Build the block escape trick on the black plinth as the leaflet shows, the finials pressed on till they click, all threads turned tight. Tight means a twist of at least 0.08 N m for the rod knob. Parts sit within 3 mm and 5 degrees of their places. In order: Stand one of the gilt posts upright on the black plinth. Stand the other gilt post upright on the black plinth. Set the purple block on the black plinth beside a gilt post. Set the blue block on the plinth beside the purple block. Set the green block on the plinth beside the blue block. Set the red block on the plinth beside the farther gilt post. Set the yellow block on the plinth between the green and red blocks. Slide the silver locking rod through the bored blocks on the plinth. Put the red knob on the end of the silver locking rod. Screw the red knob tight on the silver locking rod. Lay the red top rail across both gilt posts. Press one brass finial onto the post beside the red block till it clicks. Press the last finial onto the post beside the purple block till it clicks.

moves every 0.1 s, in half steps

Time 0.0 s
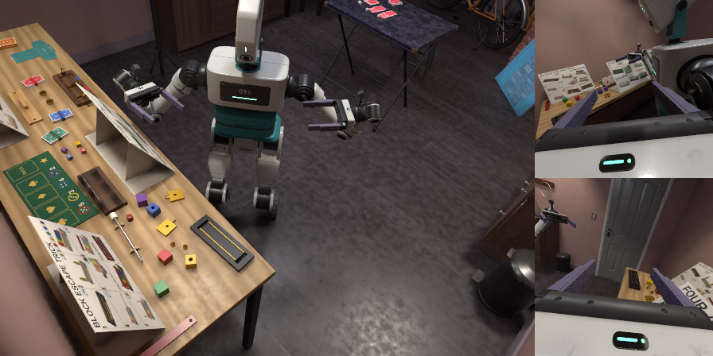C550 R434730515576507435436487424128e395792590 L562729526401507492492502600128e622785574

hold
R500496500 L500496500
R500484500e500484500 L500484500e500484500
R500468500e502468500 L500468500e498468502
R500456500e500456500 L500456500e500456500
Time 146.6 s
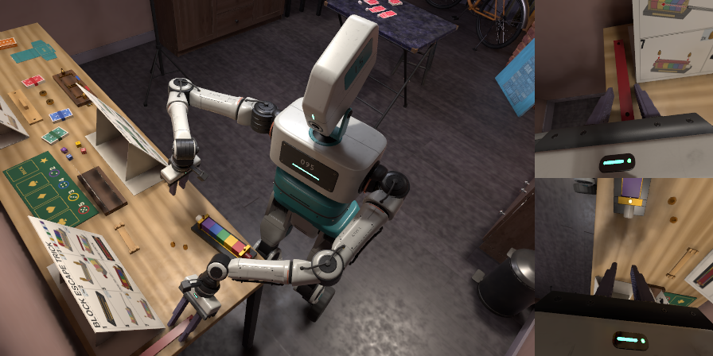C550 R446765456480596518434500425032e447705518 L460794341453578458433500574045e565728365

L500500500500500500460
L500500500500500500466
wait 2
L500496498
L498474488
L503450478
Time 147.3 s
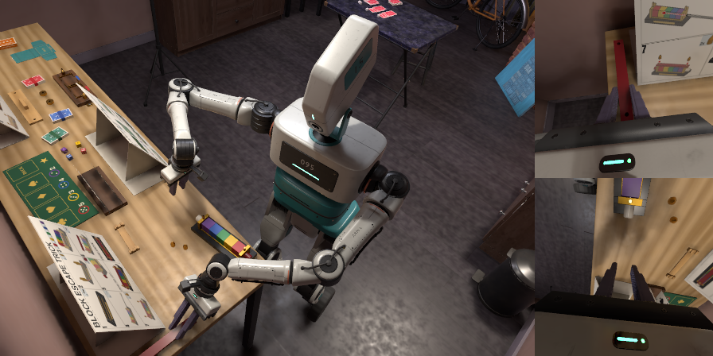C550 R446765456480596518434500425032e447705518 L460790339453578458433500574027e566727364

L531446479502508496500
L554456488502516494500e560470446
L540476493502512498500e547480462
L514494499
L500500502500500498500
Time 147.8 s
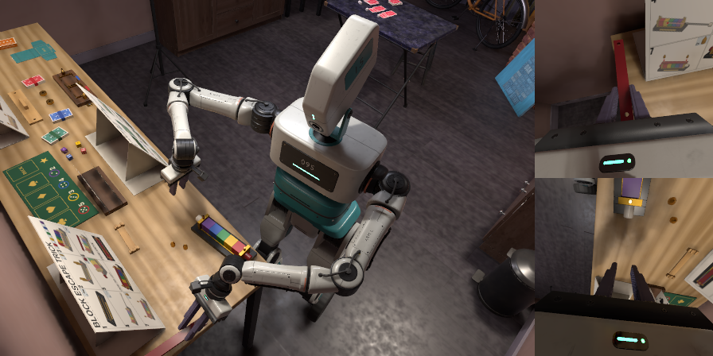C550 R446765456480596518434500425032e447705518 L468782337452579462439500579027e575722356

hold
hold
hold
hold
L530498505500508498500
L562496510502516496500
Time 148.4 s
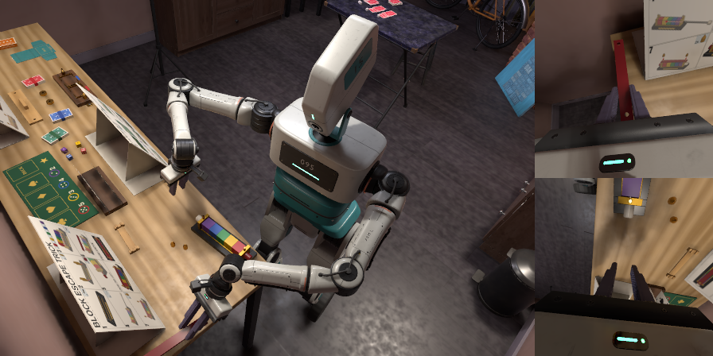C550 R446766456480596518434500425032e447705518 L470782337452580463441502581027e577721354

L584492513504522496500
L593490519504524494500
L597488528504528492500
L595488535504532492500
L590486545504536492500
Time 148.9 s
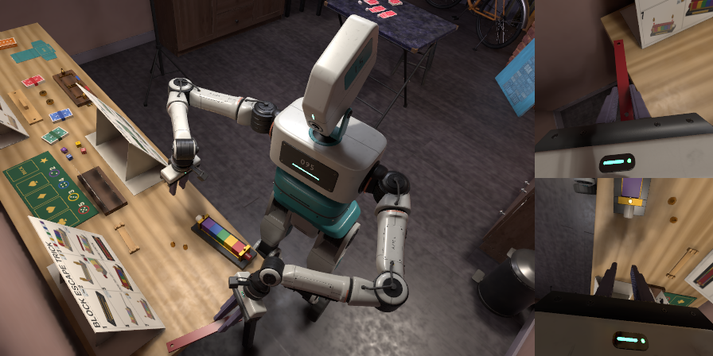C550 R446765456480596518434500425032e447705518 L495779344448583477462502593027e603719344

L586484557504540494500
L578482569504544496500e580476495
L565480580504548496500
L549478594504550498500
L530478603504550500500
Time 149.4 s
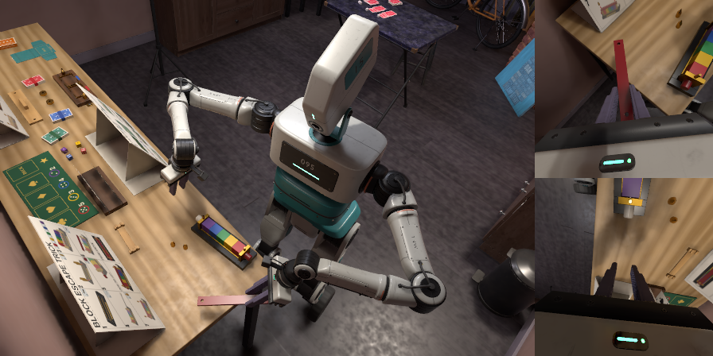C550 R447765456480596518434500425032e447705518 L514774364446584502503500600027e623714343

L510478606504546502500
L494480608504544504500
L480482605504542506500
L468482601504536508500
L459484595504532508500e434502502
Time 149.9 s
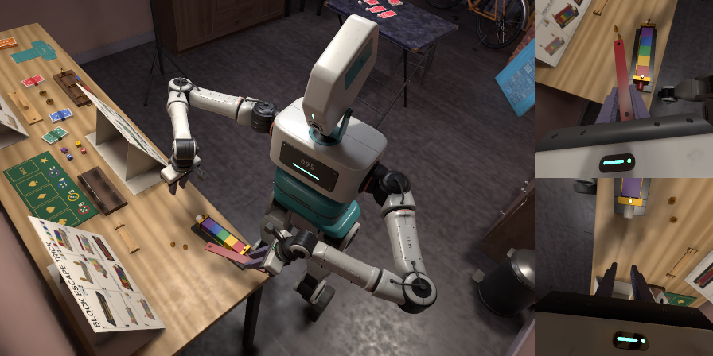C550 R447765456480596518434500425032e447705518 L512768392448582525542499591027e614715343

L451488590504528508500e422498507
L447492584504526508500e419508513
L451500576504522506500e429518515
L468520551502514504500e456522512
L485536523500506504500e480522509
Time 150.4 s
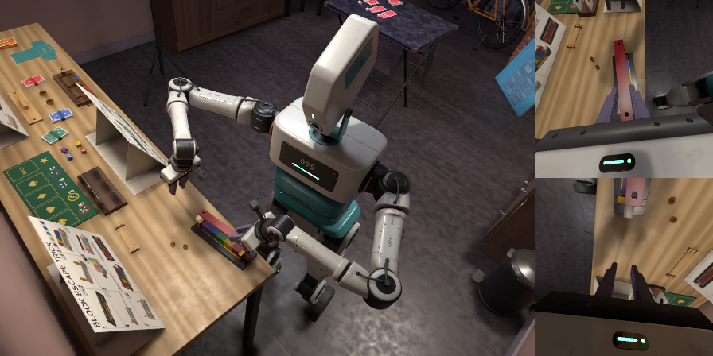C550 R446765456480596518434500425032e447705518 L499769413451578538561499579027e595718346

L496528508
hold
L500500498500500500500
hold
L500500500
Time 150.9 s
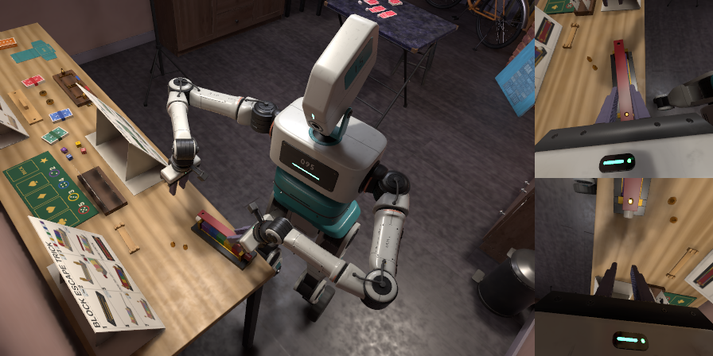C550 R446765456480596518434500425032e447705518 L499772414450578539562500579027e595720346

hold
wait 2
L498502500
L498510500
L500516500
L500516500
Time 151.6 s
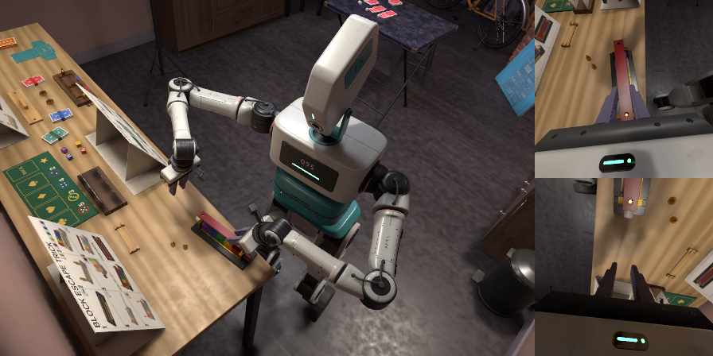C550 R446765456480596518434500425032e447705518 L499775415451578539562500579027e594721347

L500516498
L500518500
L500516500
L500508500
hold
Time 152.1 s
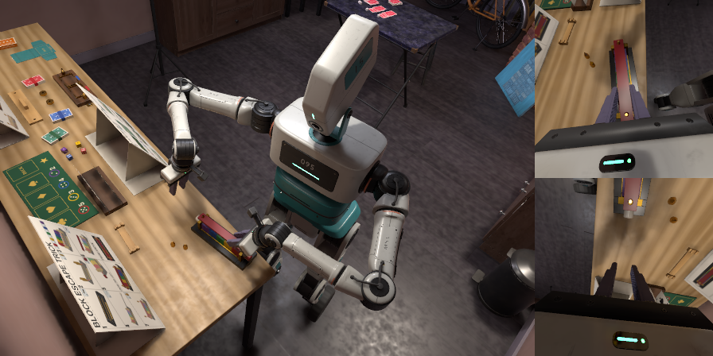C550 R447765456480596518434500425032e447705518 L499778415450578539562500579027e595723347

L500500500500500500500
hold
hold
L500500500500500500512
hold
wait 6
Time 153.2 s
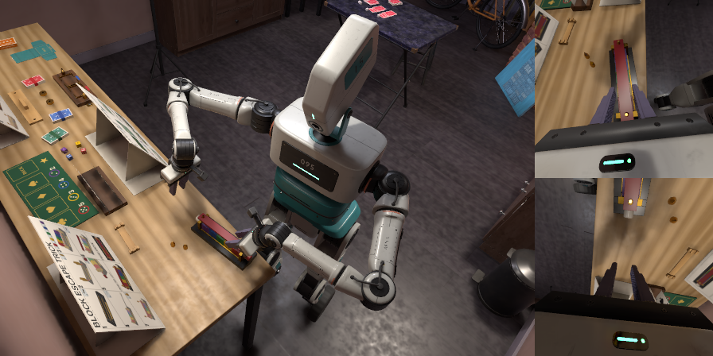C550 R446765456480596518434500425032e447705518 L499778415450578539562500579039e595723347

L506474494500500500497
L508450490
L480460491500494500500
L444482494500486500500
L418496499500482498500
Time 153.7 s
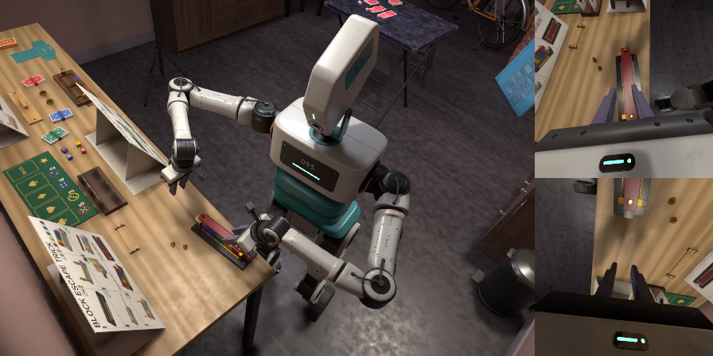C550 R447765456480596518434500425032e447705518 L494770413448578537558500582036e592719347

L404502502500480500500
L400506504498480500500
L402510502498478500500e422496543
L410528503500480502500e434506544
L422548501500484502500
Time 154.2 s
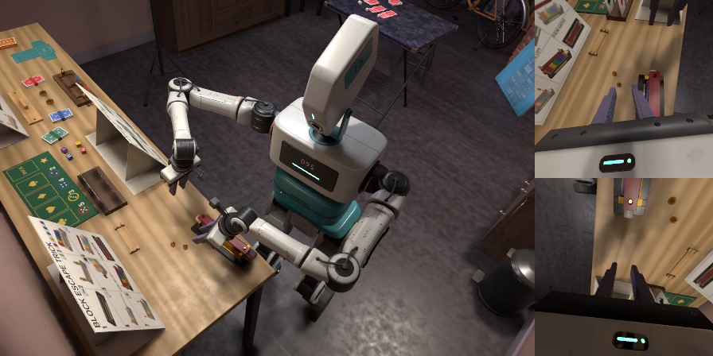C550 R446765456480596518434500425032e447705518 L468773414444578527542499591036e571719358

L442554500500486502500
L462548501498490502500
L482528499
L494510500500498502500
hold
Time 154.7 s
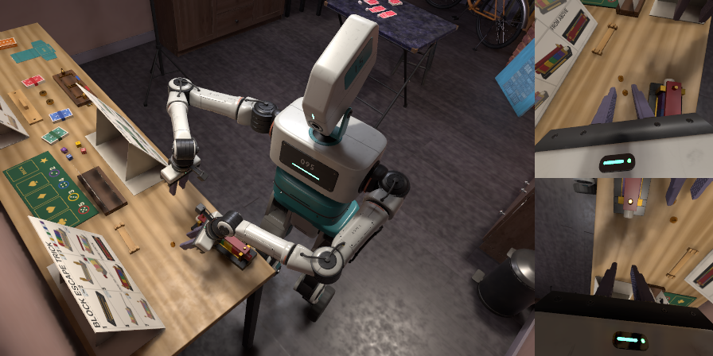C550 R446765456480596518434500425032e447705518 L458783414442578522535500594036e564724365

hold
hold
L496514502
L490528504
L488534506500500502500
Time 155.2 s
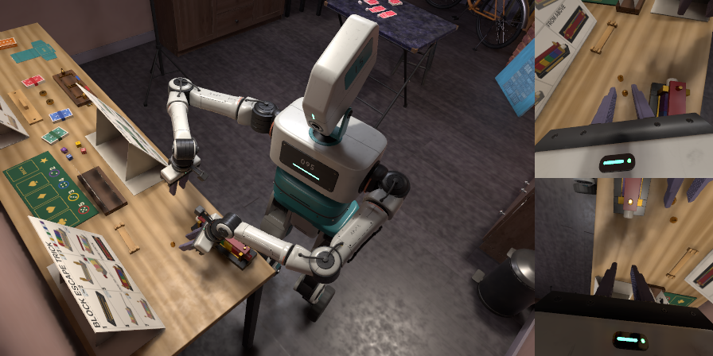C550 R446765456480596518434500425032e447705518 L457787415441578522535500594036e564726366

L488532504
L490530502
L492526504
L496516502
hold
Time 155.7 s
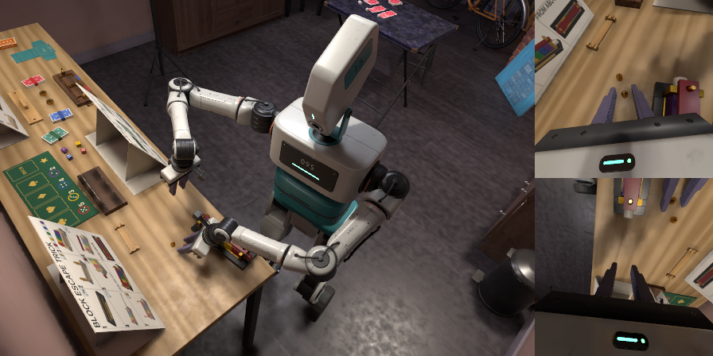C550 R446765456480596518434500425032e447705518 L455793415441577522535500594036e562730369

hold
hold
hold
L500500500500500500464
hold
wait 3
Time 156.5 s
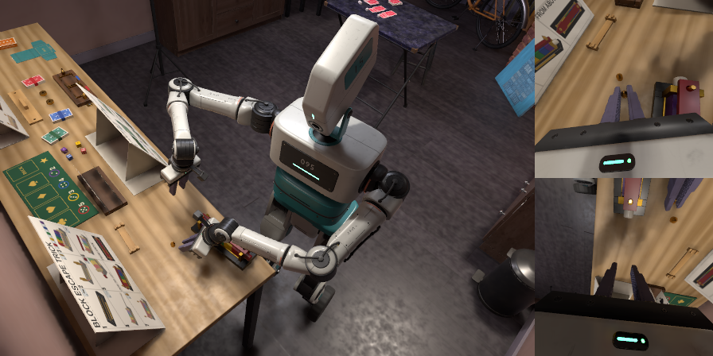C550 R446765456480596518434500425032e447705518 L455793415441577522535500594015e562730369

hold
L500484500
L502456500
L518438497500498500500
L546438494500496500500
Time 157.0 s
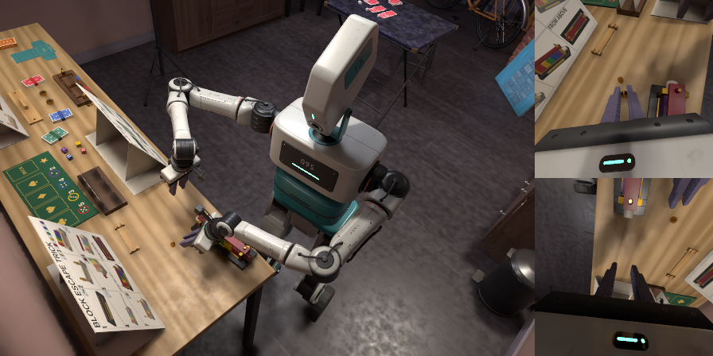C550 R446765456480596518434500425032e447705518 L458784415440577521534500594015e563726366

L570448489500492500500
L587460485500490498500
L595468483500490498500
L597470484500490498500
L597470484502490498500e567480460
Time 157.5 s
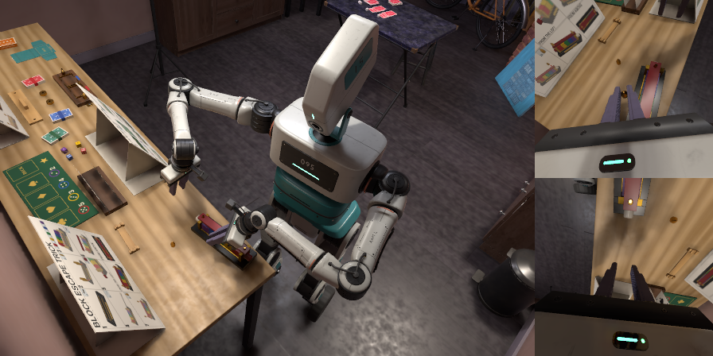C550 R446765456480596518434500425032e447705518 L483773410438577515525500597015e580721353

L597470484502488498500
L595472483500488498500
L593476485500490498500
L576496489500492498500
L546526492
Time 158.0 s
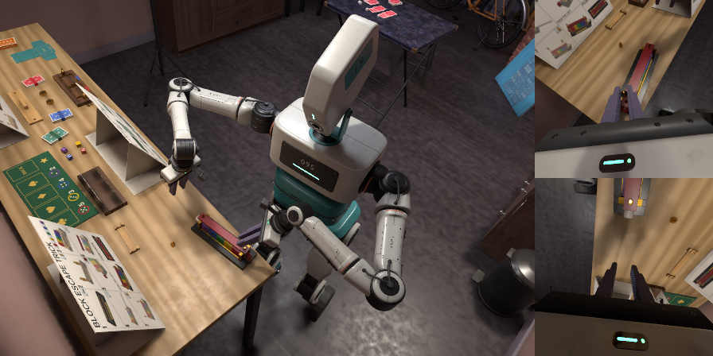C550 R447765456480596518434500425032e447705518 L506768407437577510516500599015e598718345

L520534497500498498500
L506518500
hold
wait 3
L498502500
hold
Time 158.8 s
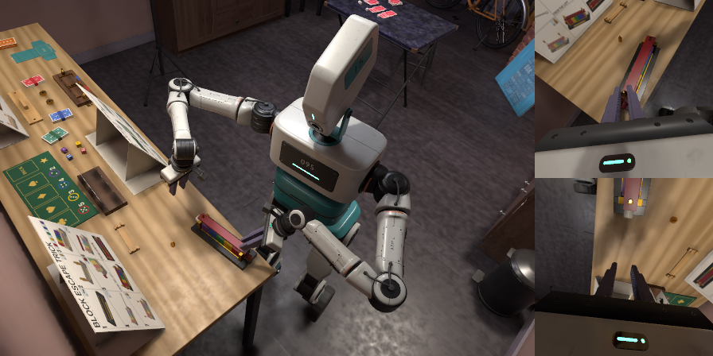C550 R446765456480596518434500425032e447705518 L507772406438578510515500599015e601721345

L500508500
L500512502
L500512500
L500512500
L500514500e500500500
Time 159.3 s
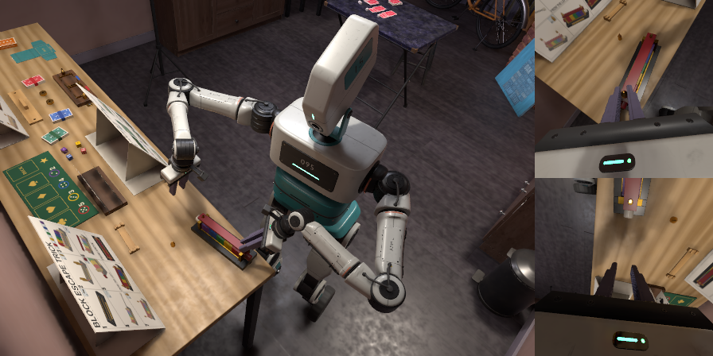C550 R446765456480596518434500425032e447705518 L507775406438578510515500599015e601723346

L500512500
L500506500
hold
hold
L500510500
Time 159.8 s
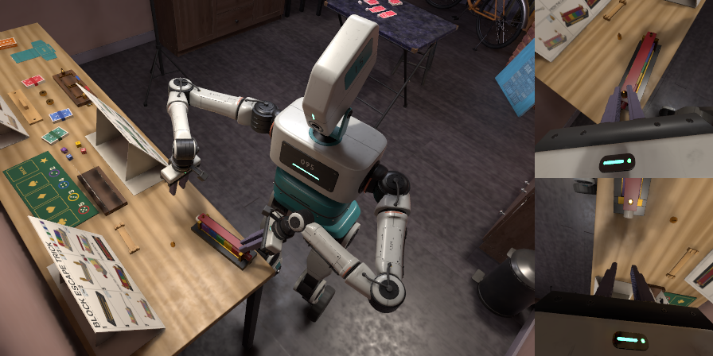C550 R447765456480596518434500425032e447705518 L507776407437577510515500599015e601723346

L500514500
L502520498
L502522498
L502522498500500496500
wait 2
L502518498
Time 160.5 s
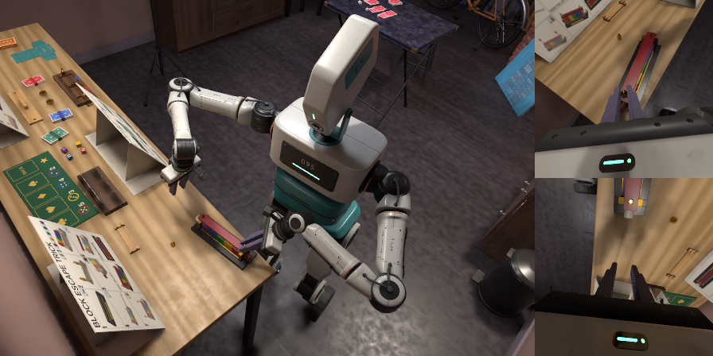C550 R447765456480596518434500425032e447705518 L507776407436576510516500599015e602724346

L502512498
L502504498
L502496498
L500490500
L500490500
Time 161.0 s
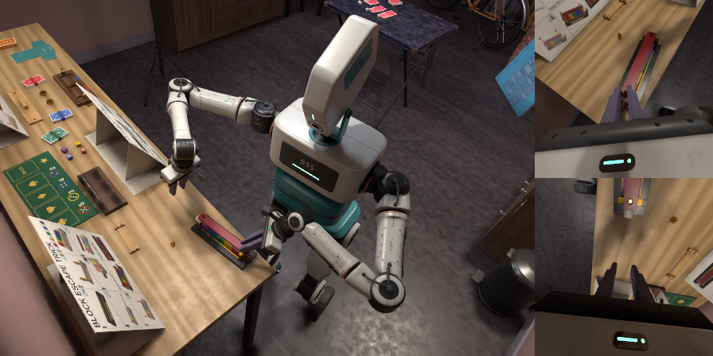C550 R446765456480596518434500425032e447705518 L507775406438578510515500599015e601723345

hold
hold
L500500500
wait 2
L500504500
L500508500
L500508500
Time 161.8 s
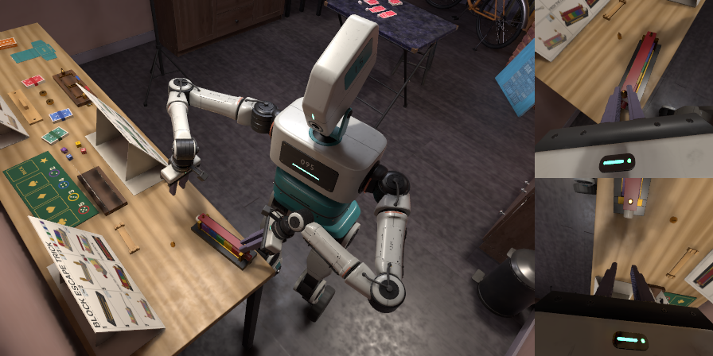C550 R446765456480596518434500425032e447705518 L507776406438578510515500599015e601723346

L500504500
L500502500
hold
hold
L500502500500500500512
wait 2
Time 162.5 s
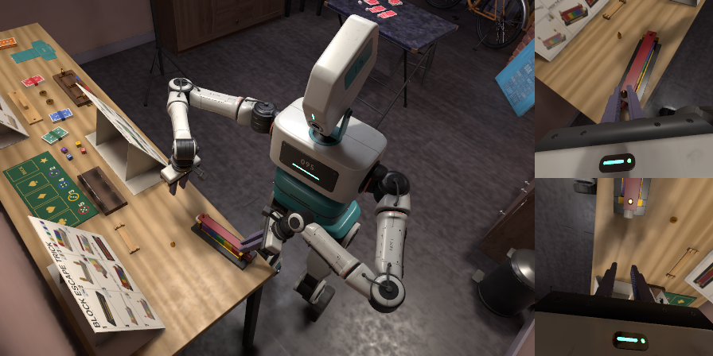C550 R447765456480596518434500425032e447705518 L507776406438578510515500599024e601723346

hold
hold
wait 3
L500482500
L500466500
L498462500
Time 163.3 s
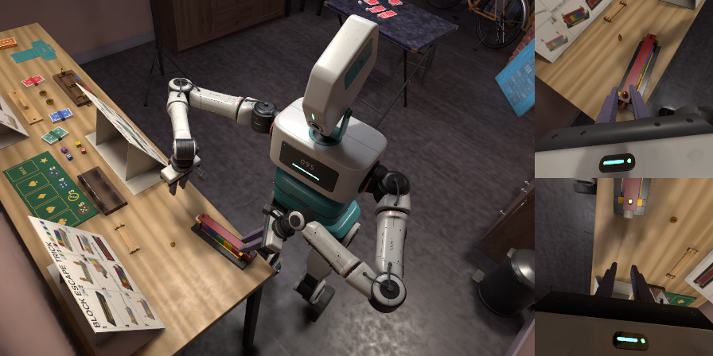C550 R446765456480596518434500425032e447705518 L507773406438578510515500599027e601721345

L498466500
L500480500
hold
hold
hold
L500500500499500486473e476474501
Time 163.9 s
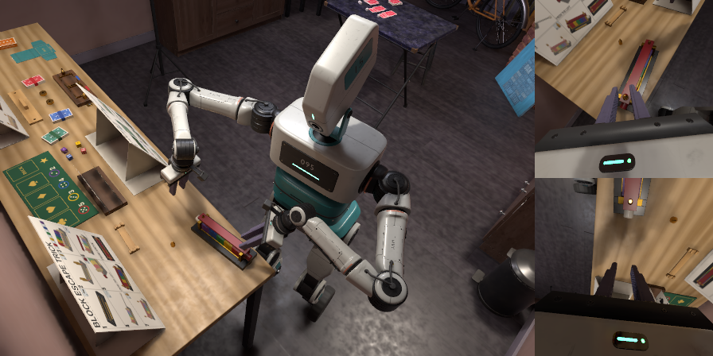C550 R446765456480596518434500425032e447705518 L507768406438578510515500599027e600719345

L502502498495500472500
L504504498493500460500
L508502498494500452500
L508500498492500450500
L508498500492500454500
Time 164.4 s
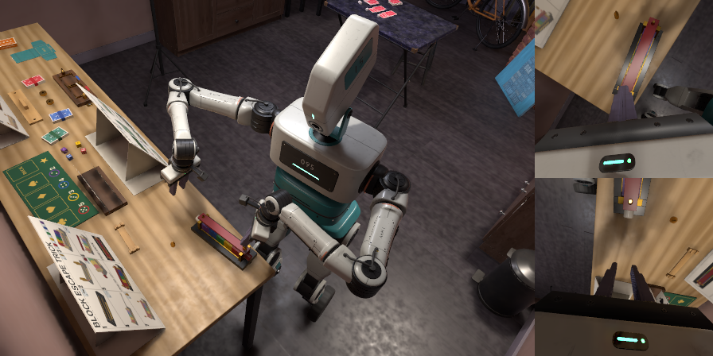C550 R447765456480596518434500425032e447705518 L508769406471596505515500599000e581707350

L508498500493500462500
L506498498495500472500
L502500498497500484500
L500500500
hold
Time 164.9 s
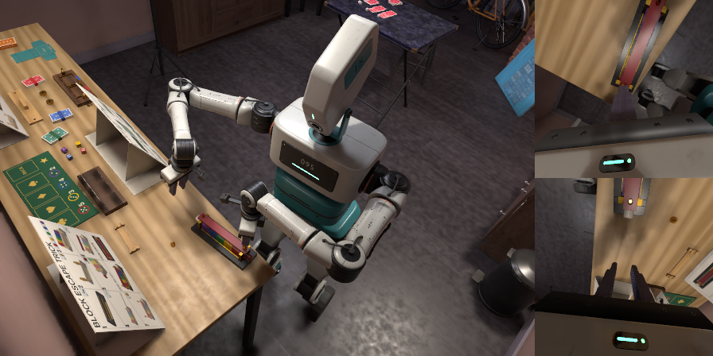C550 R446765456480596518434500425032e447705518 L510768406494600501516500599000e571703357

hold
hold
hold
hold
L498508502
L498514502500500502500
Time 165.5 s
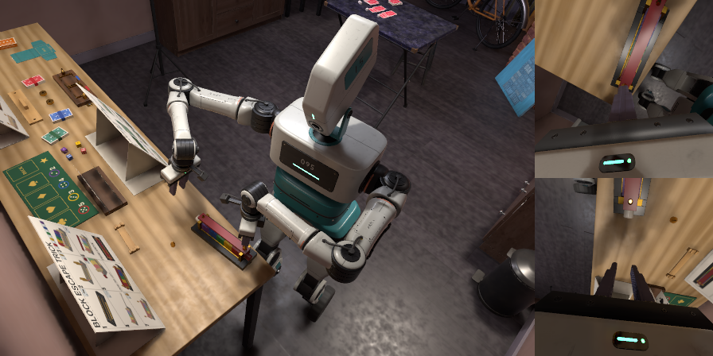C550 R447765456480596518434500425032e447705518 L509770406493600501515500599000e571703357

L498516502
L500514500
L500512500
L500510500
hold
